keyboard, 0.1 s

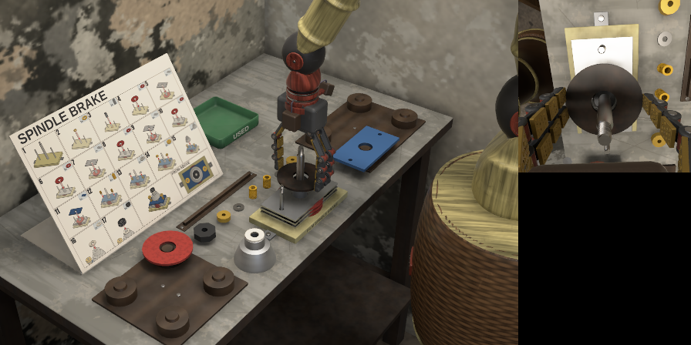R 79 974 1354, 0 100 0, -79 0 61, 97. Base. Camera 1072, 0 58 81, 100 1 0

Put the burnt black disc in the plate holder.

> r15 x15
